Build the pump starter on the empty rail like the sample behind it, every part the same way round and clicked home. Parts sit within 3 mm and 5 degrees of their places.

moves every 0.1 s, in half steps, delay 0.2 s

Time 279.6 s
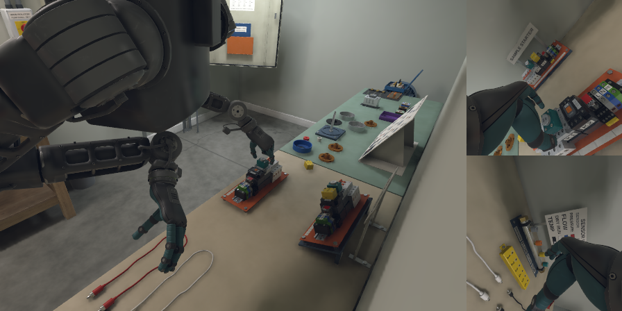C531 R461618347453572448577505436096t515488623i521606624m504606625r487607622e392561337 L533637477515596523417499556039t515491624i515416626m506457573r490460565e424558482

L529482514499448502500m500500501e512550420
L540494521499440502500e530560429
L551504527500436500500e550570439
L559512533500434500500e567574454
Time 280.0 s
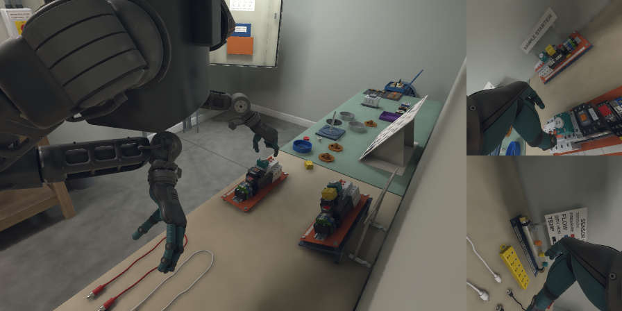C531 R461618347453572448577505436096t515488623i521606624m504606625r487607622e392561337 L537633480506596526404499529038t515490624i515417626m506457574r490460566e426568465

L568516540500434500500e583576471
L573520543500436500500e596574491
L579524545502436501500e607568509
L580528547502436501500e615560526
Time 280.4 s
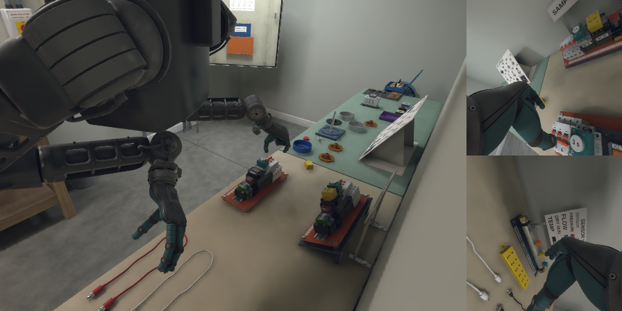C531 R461618347453572448577505436096t515488623i521606624m504606625r487607622e392561337 L549635487494597525402498482038t515490624i515417626m506457574r490460566e443583459

L582530548500436500500e623550536
L582534550500434500500e627538544
L580534547500434500500e630524549
L576534546500436500500e628510548
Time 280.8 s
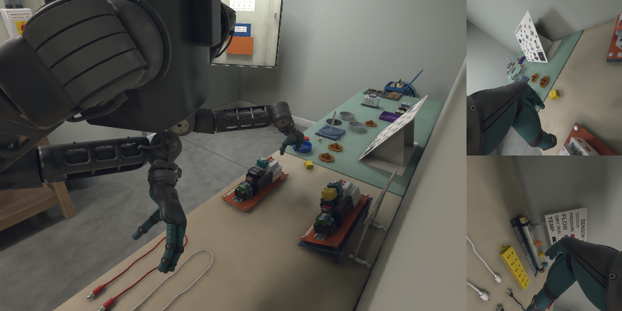C531 R461618347453572448577505436096t515488623i521606624m504606625r487607622e392561337 L568643498481596519424498435038t515490624i515417626m506457574r490460566e468594466

L569534544500436500500e624500539
L561534542500436500500e623494512
L552534535500436500500e618492485
L544534527501436498500e613486475
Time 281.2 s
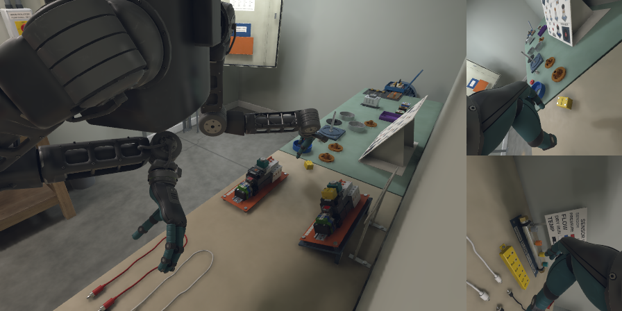C531 R461618347453572448577505436096t515488623i521606624m504606625r487607622e392561337 L581649506474596510457498410038t515490624i515417626m506457574r490460566e495595473

L532532519501442498500
L522526517500450500500
L512520510502462501500
L507512504502476501500
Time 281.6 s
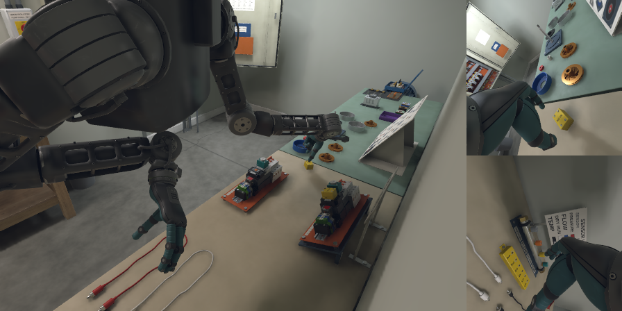C531 R461618347453572448577505436096t515488623i521606624m504606625r487607622e392561337 L589656511473596499500499400038t515490624i515417626m506457574r490460566e516591469

L501506502500490500500
hold
L500500500500500500500
hold
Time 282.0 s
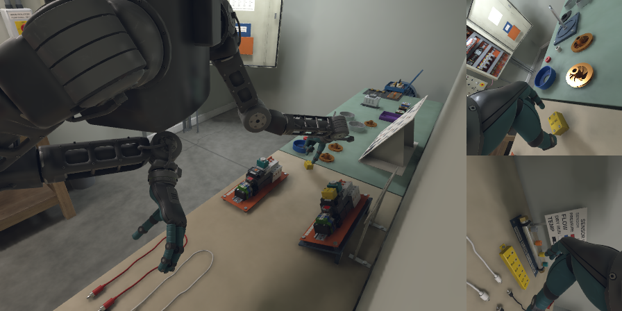C531 R461618347453572448577505436096t515488623i521606624m504606625r487607622e392561337 L590658512473596495515499401038t515490624i515417626m506457574r490460566e521589468

hold
hold
L500508500
L500516500
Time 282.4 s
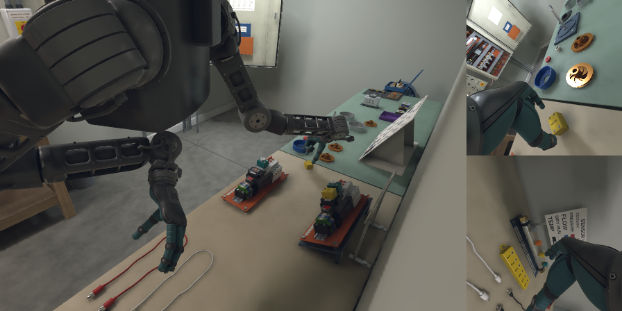C531 R461618347453572448577505436096t515488623i521606624m504606625r487607622e392561337 L590658511473596495515499401038t515490624i515417626m506457574r490460566e521589468

L501526498
L499534498502502499500
L499534498
L499528498
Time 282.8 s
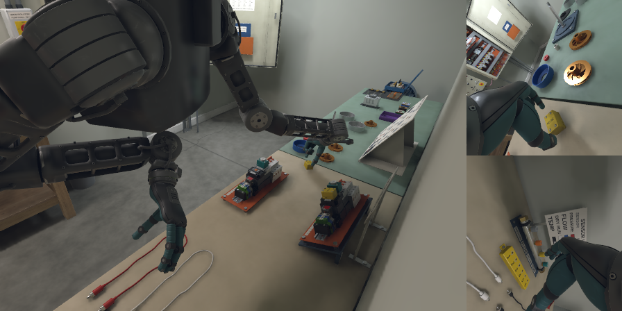C531 R461618347453572448577505436096t515488623i521606624m504606625r487607622e392561337 L590663511473596496514500401038t515490624i515417626m506457574r490460566e523589468

L502516499
L502510501
hold
hold
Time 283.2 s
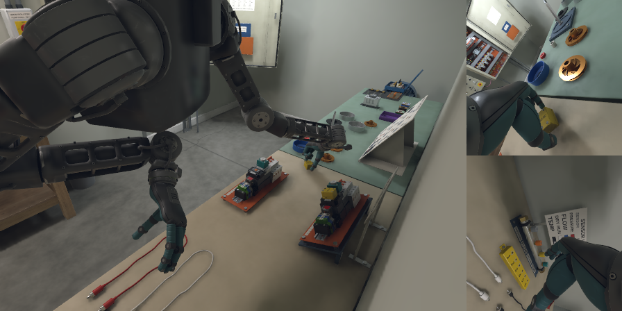C531 R461618347453572448577505436096t515488623i521606624m504606625r487607622e392561337 L590668511473596496514500401038t515490624i515417626m506457574r490460566e524588468

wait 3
Lt500496500i500504500
hold
Lt500496500i500504500
Lt500496500i500505500
Lt500496500i500505500
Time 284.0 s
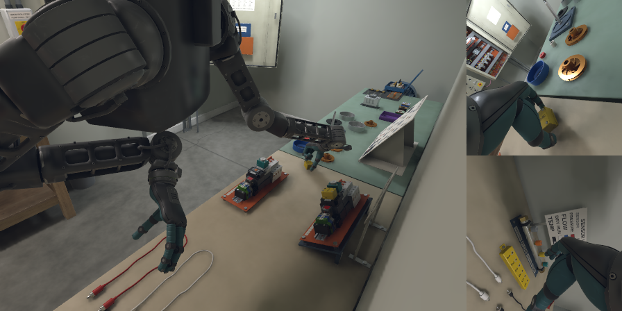C531 R461618347453572448577505436096t515488623i521606624m504606625r487607622e392561337 L590668511473596496514500401033t515487624i515420626m506457574r490460566e524588468

Lt500496500i500506500
Lt500496500i500506500
Lt500496500i500506500
Lt500496500i500507500
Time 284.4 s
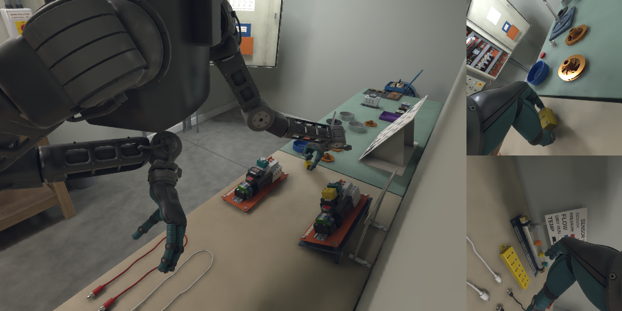C531 R461618347453572448577505436096t515488623i521606624m504606625r487607622e392561337 L590668511473596496514500401026t515482624i515426626m506457574r490460566e524588468

Lt500496500i500504500
Lt500495499i500507498
Lt501485496i502516495m500500497r500500498
Lt502475493i503524491r500500497
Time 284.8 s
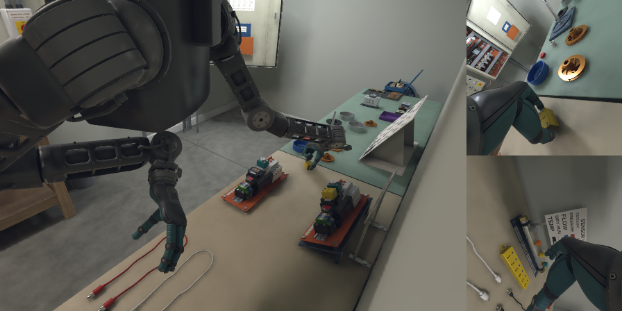C531 R461618347453572448577505436096t515488623i521606624m504606625r487607622e392561337 L590668511473596496514500401021t515480625i515431626m506457574r490460566e524588468

Lt502473493i503524492m500500497
L500498500i504525492m500500497r500500497
L500494500t502473493i504524492m500500497r500500497
L500484500500502500500m500500497
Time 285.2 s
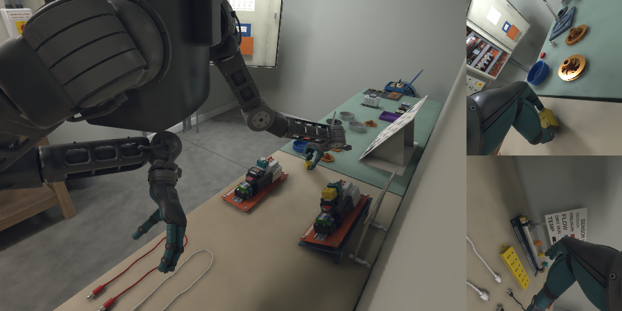C531 R461618347453572448577505436096t515488623i521606624m504606625r487607622e392561337 L590668511473596496514500401020t515479624i515432625m506456570r490460562e524588468

L498472499500504500500i504525491m500500497r500500497
L495462496500512500500
L491454495498524499500m500500497r500499497
L482452489498538501500
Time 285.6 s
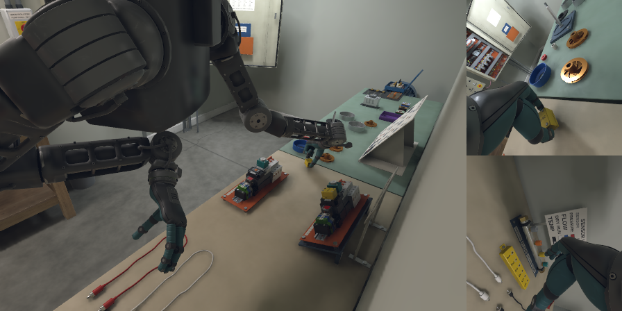C531 R461618347453572448577505436096t515488623i521606624m504606625r487607622e392561337 L590662511474596498510500400020t515479624i516432625m506456567r490460559e520590468

L474452482499550502500m500500497r500499498
L463454475500556500500
L455456469498558499500
L448456465498558499500m500499499r500498499e385502532
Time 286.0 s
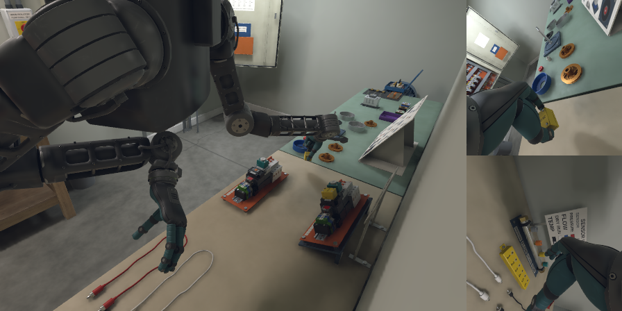C531 R461618347453572448577505436096t515488623i521606624m504606625r487607622e392561337 L585652508474596505477499403020t514479624i516432625m506456564r490459557e502595470

L441456459500558500500e382492538
L434458455500558500500e379480539
L427460449498558499500
L424460446498558499500
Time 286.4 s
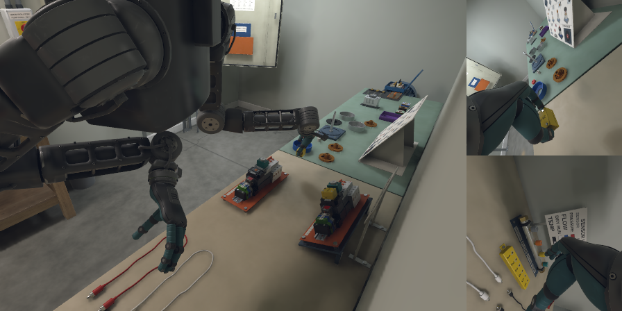C531 R461618347453572448577505436096t515488623i521606624m504606625r487607622e392561337 L571642498479596516434498425020t514479624i516432625m506455563r490457556e477593477

L420462444500558500500
L418466444500558500500t504474492
L418470446498558499500e397414556
L419474448498558499500e411402560
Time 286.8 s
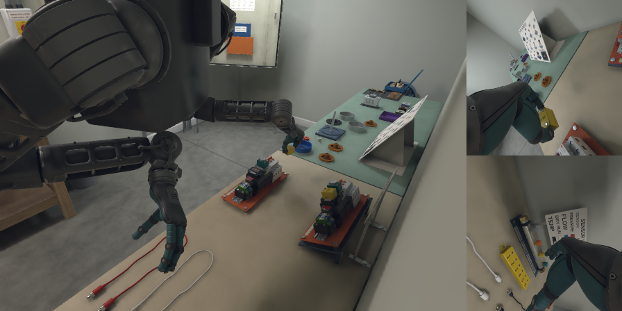C531 R461618347453572448577505436096t515488623i521606624m504606625r487607622e392561337 L556635488487597522411498454020t515479624i516432625m506455563r490457556e452582486

L423478449498558499500e425394560
L434484455498552499500
L451490468500540500500
L465496478500532500500e474448518
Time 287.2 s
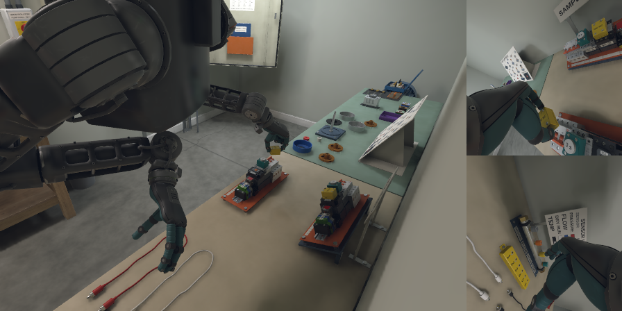C531 R461618347453572449577505436096t515488623i521606624m504606625r487607622e392561337 L541630478497597525400499494020t516479624i516432625m506455563r490457556e436561497

L468498481498530501500e453476460
L468500481498530501500e429500391
L468500481500532500500e431510354
L470502481501536498500e451508357
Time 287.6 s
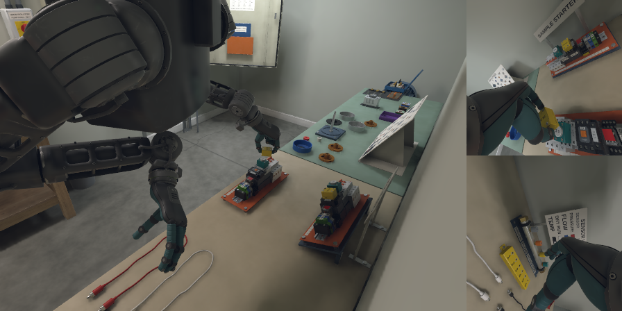C531 R461618347453572448577505436096t515488623i521606624m504606625r487607622e392561337 L534629473502597524401498517020t516479624i516432625m506455563r490457556e426555489

L471506484501540498500e467502387
L471512484500546500500e484500425
L473520484500548500500e495500467
L482526489501540498500e500500506
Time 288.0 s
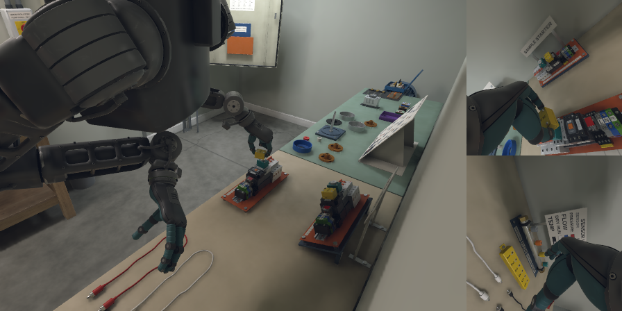C531 R461618347453572448577505436096t515488623i521606624m504606625r487607622e392561337 L527630469510597521412499547020t516479624i516432625m506455563r490457556e418556465

L490530493500528500500e505502528
L495530496500516500500e507502533
L497526497500508500500e506502529
L498518499e506500522
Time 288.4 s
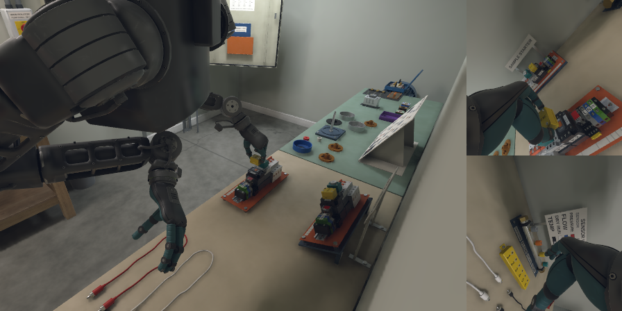C531 R461618347453572448577505436096t515488623i521606624m504606625r487607622e392561337 L525637467515597519422500562020t516479624i516432625m506455563r490457556e419556469

L500510500e504500516
L502504501e502500509
L500502500e501500504
Le500498500
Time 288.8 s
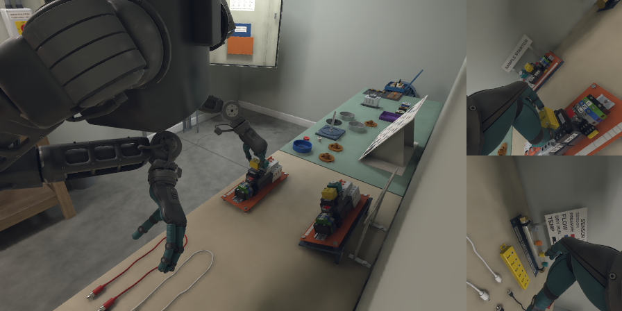C531 R461618347453572448577505436096t515488623i521606624m504606625r487607622e392561337 L525639467515597519422499563020t516479624i516432625m506455563r490457556e420556472

hold
hold
hold
L501508502504498499500e501504498
L501516502507496498500e502506499
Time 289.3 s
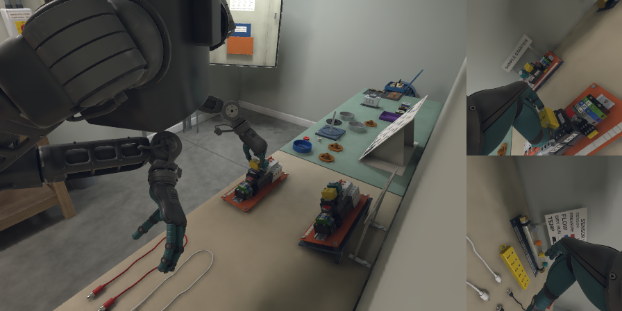C531 R461618347453572448577505436096t515488623i521606624m504606625r487607622e392561337 L525639467515597519422499563020t516479624i516432625m506455563r490457556e420556472

L500518500e503504503
L499514498e503500511
L502508499
L504504499
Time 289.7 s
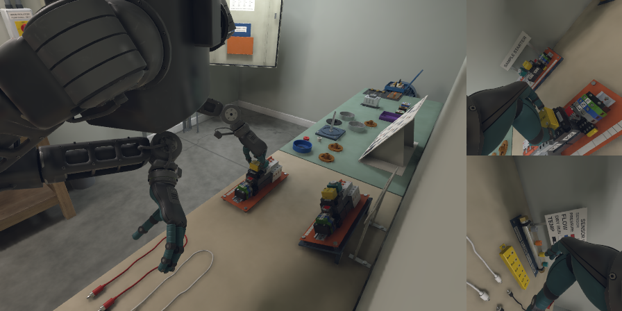C531 R461618347453572448577505436096t515488623i521606624m504606625r487607622e392561337 L525642468515596522421498561020t516479624i516432625m506455563r490457556e420556473

L504502501
L501502504
L496502505
L496502501
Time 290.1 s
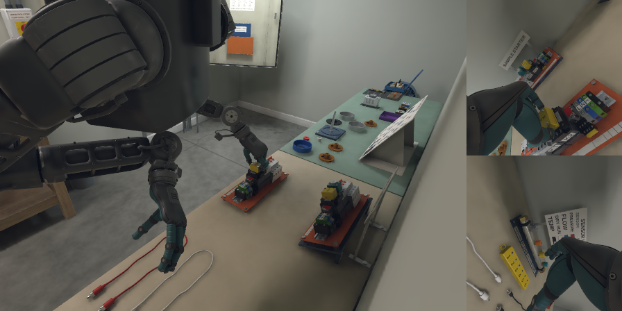C531 R461618347453572448577505436096t515488623i521606624m504606625r487607622e392561337 L525643468515596522421498561020t516479624i516432625m506455563r490457556e421557474

L496504499
L499506498
hold
hold
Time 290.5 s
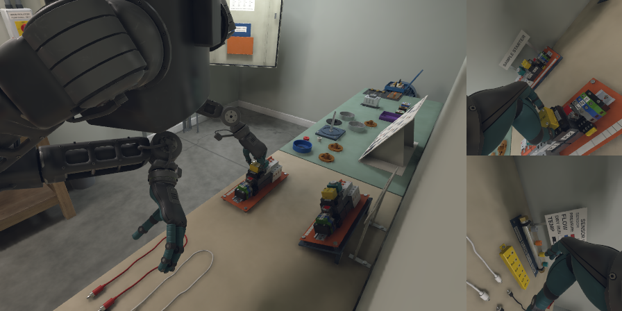C531 R461618347453572448577505436096t515488623i521606624m504606625r487607622e392561337 L525643468515596522421498562020t515478624i516432625m506455563r490457556e421557474

hold
L498508499500498500500t504463487i505536484
L498516499500496500500t505456481i507543478
L498522501t506454479i508544476
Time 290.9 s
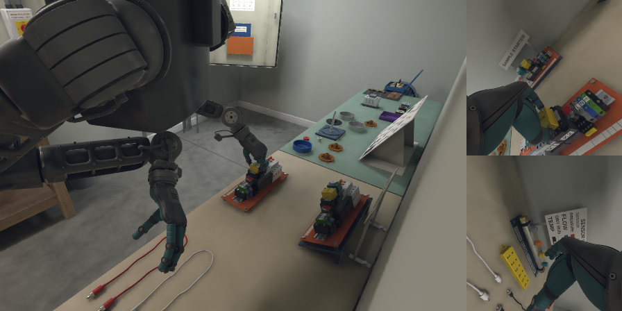C531 R461618347453572448577505436096t515488623i521606624m504606625r487607622e392561337 L525643468515596522421498561020t515478624i516432625m506455563r490457556e421557474

L498528501
Lt507455480
L498524501
hold
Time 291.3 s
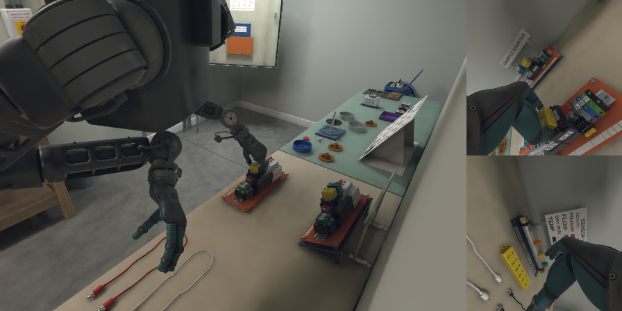C531 R461618347453572448577505436096t515488623i521606624m504606625r487607622e392561337 L525645468516596522420499560019t513477623i515432624m506455563r490457556e421558473

hold
L499516502
L500508500
L500500500
L502494499
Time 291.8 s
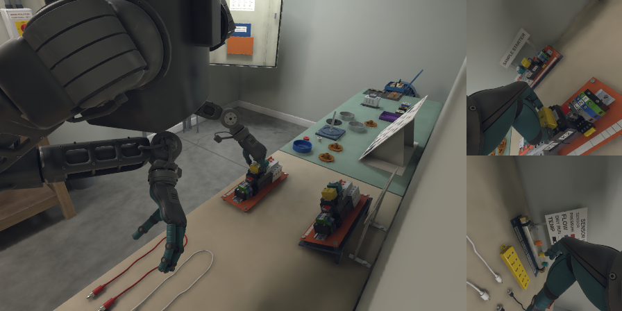C531 R461618347453572448577505436096t515488623i521606624m504606625r487607622e392561337 L525644468515596523420499560018t513477623i515431624m506455563r490457556e420557473

L502494499
hold
hold
Lt503476493i504525492
Lt499500500i500501500
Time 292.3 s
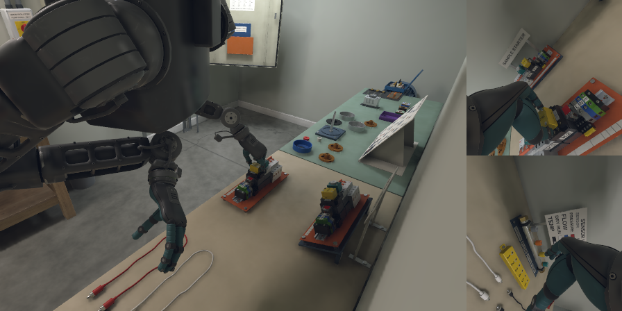C531 R461618347453572448577505436096t515488623i521606624m504606625r487607622e392561337 L525644468515596522420498560019t514477624i515431625m506455563r490457556e421557473

L502498501t500502500i500498500
L502500501t500503500i500495500
Lt501510499i500489500m500501503r500501502
Lt501522499i500477500m500501506r500502506
L498496499t501531498i500471499m500500507r500503507
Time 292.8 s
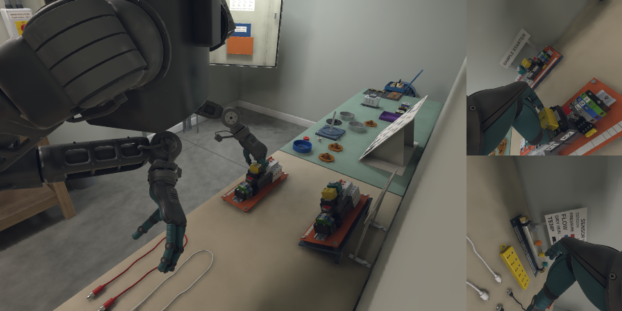C531 R461618347453572448577505436096t515488623i521606624m504606625r487607622e392561337 L525644468515596522420499560031t514486624i514422625m506456564r490457557e421558473

L498486499t501524499i501477499m500500506r500502506
L499474502t501512499i501488498m500500506r500501505e493490490
L499466502t500502500e489492472
L500466500e491496466
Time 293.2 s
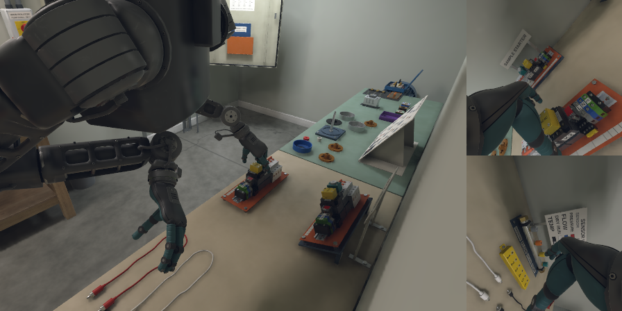C531 R461618347453572448577505436096t515488623i521606624m504606625r487607622e392561337 L525640468515596522420499560072t515513623i515395624m506456573r490460565e420556472

L500474500i500499500e492500471
hold
L500500500
hold
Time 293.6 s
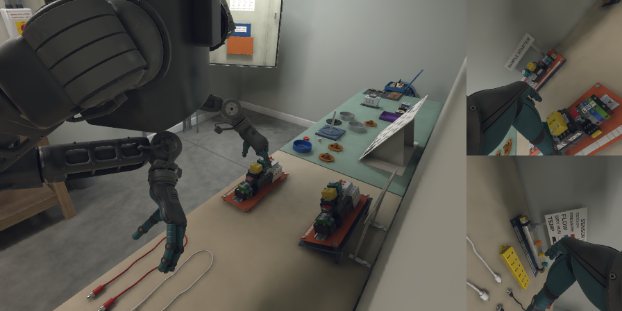C531 R461618347453572448577505436096t515488623i521606624m504606625r487607622e392561337 L525635468515596522420499560072t515512623i515394623m506456574r490460566e418556467

hold
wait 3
L500492500
L501482502e497498487
L503470513e497498481
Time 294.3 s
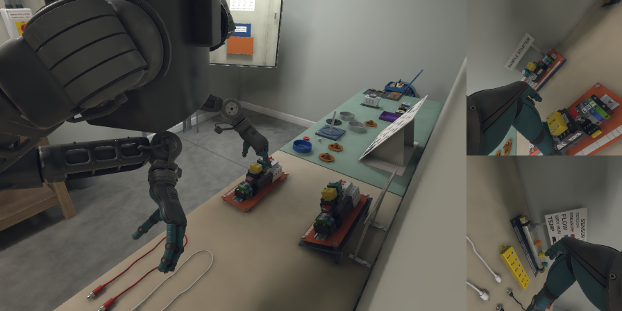C531 R461618347453572448577505436096t515488623i521606624m504606625r487607622e392561337 L525636468515596522420498560072t515512623i515394624m506456574r490460566e418556467

L506462522e497500487
L510454540e500498508
L512450553e503498526
L513454558e504498537
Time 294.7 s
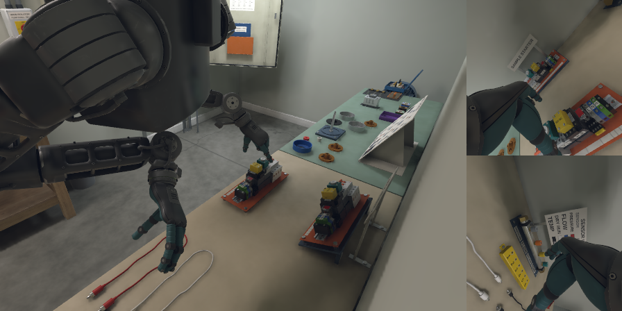C531 R461618347453572448577505436096t515488623i521606624m504606625r487607622e392561337 L526629471515596522420498560072t515512623i515394624m506456574r490460566e418555465

L513462551e506500537
L508474538
L506484524
L501492511
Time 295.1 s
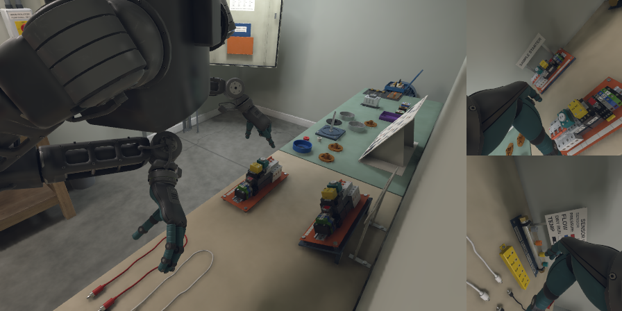C531 R461618347453572448577505436096t515488623i521606624m504606625r487607622e392561337 L529620482515596522420499560072t515512623i515394624m506456574r490460566e419555472

hold
L500500500
hold
hold
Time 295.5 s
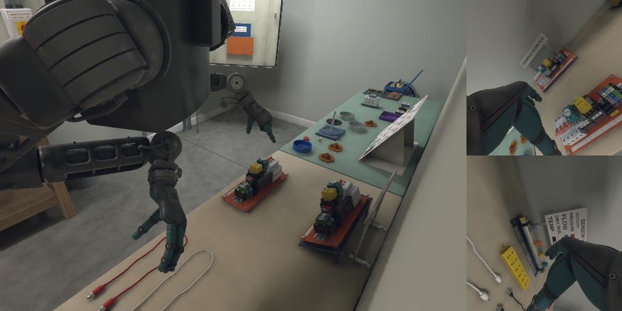C531 R461618347453572448577505436096t515488623i521606624m504606625r487607622e392561337 L529618484515596522420498560072t515512623i515394624m506456574r490460566e419555473

hold
hold
hold
hold
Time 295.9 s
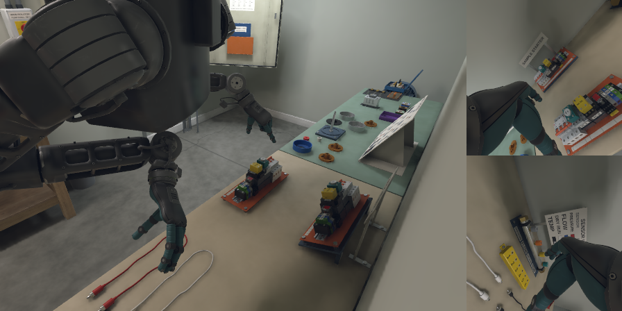C531 R461618347453572448577505436096t515488623i521606624m504606625r487607622e392561337 L529618485515596522420498560072t515512623i515394624m506456574r490460566e419555473

hold
hold
hold
hold
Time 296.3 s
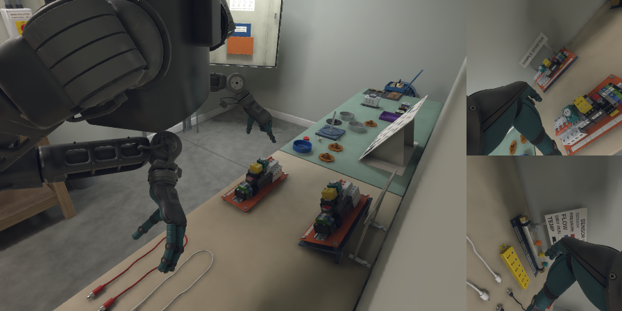C531 R461618347453572448577505436096t515488623i521606624m504606625r487607622e392561337 L529618485515596522420498560072t515512623i515394624m506456574r490460566e419555473

done
